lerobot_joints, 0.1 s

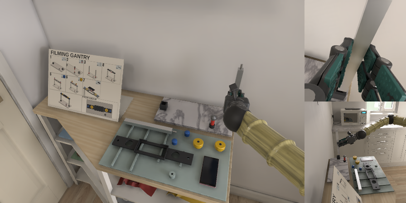R joints 94 46 77 100 21 38 79, 972 -155 182, 90 26 -36, 28 -96 1, 19. Torso joints 589. Camera 232 -277 765, 61 44 -66, 56 -83 -5
{"j1.pos": 93.9, "j2.pos": 46.2, "j3.pos": 76.8, "j4.pos": 100.4, "j5.pos": 21.2, "j6.pos": 37.7, "j7.pos": 79.4, "grip.pos": 17, "t1.pos": 588.8}

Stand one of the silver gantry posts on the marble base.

{"j1.pos": 92.4, "j2.pos": 46.1, "j3.pos": 78.0, "j4.pos": 99.9, "j5.pos": 18.9, "j6.pos": 38.2, "j7.pos": 81.5, "grip.pos": 0, "t1.pos": 588.9}
